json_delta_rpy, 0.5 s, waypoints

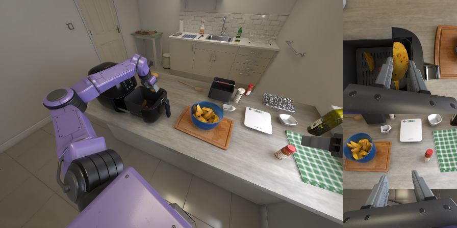R 480 -167 370, 60 24 -76, 37 -93 0, 50. L 545 537 221, 42 4 -91, 3 -100 -3, 31. Base. Head 38 46. Camera 113 51 644, 54 43 -72, 62 -78 0

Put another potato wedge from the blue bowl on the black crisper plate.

{"right": {"position": {"x": 0.1, "y": -0.9, "z": -0.1}, "rotation": {"roll": -0.1, "pitch": 0.1, "yaw": 0.3}}, "left": {"position": {"x": -0.6, "y": 25.0, "z": -105.0}, "rotation": {"roll": -0.6, "pitch": 0.3, "yaw": -1.2}, "grip": 0.31}, "base": {"forward": -0.1, "left": 0.0, "turn_left": 0.0}, "head": {"pan": -0.1, "tilt": 0.0}}
